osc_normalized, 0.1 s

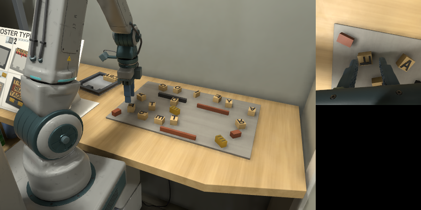R 436 -33 65, 1 0 -100, 99 13 1, 39. Base. Camera -306 -354 503, 83 24 -51, 28 -96 2

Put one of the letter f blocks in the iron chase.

[-0.010, -0.006, -0.007, 0.008, 0.006, 0.020, 0.29, 0.000, 0.000, 0.000]
